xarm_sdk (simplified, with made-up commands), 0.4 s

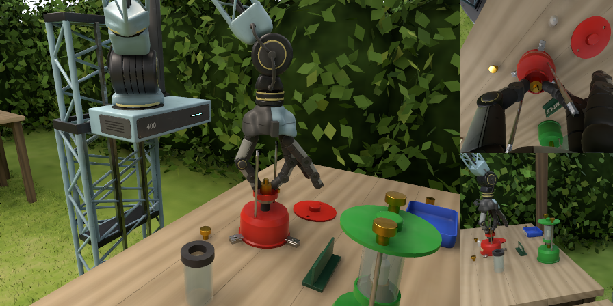R 563 -72 139, 0 0 -100, 77 64 0, 21, tips 0 -24 176, 30 111 169, 0 20 178, -30 111 167. Camera 876 -686 426, -53 79 -31, 83 56 0
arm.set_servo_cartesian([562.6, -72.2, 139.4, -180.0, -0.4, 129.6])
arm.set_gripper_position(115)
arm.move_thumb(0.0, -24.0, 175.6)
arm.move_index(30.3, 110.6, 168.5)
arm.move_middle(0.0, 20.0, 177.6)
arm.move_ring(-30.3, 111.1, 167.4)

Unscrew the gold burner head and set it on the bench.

arm.set_servo_cartesian([564.2, -73.4, 140.1, -179.9, -0.4, 131.8])
arm.set_gripper_position(135)
arm.move_thumb(0.0, -26.4, 175.6)
arm.move_index(30.3, 114.8, 165.3)
arm.move_middle(0.0, 22.0, 177.6)
arm.move_ring(-30.3, 115.5, 164.2)
